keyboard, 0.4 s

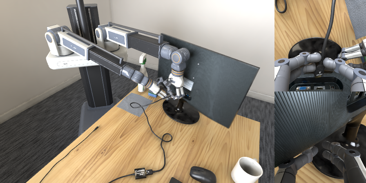R 202 624 805, 84 54 -7, -8 0 -100, 9, tips 0 -13 146, 12 12 147, -12 12 147. L 195 546 694, -1 100 3, -49 -3 87, 8, tips 0 14 131, 12 -6 129, -12 -15 131. Camera 680, -1 59 81, 100 1 0

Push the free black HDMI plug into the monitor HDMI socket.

R> d10 f5 L> x8
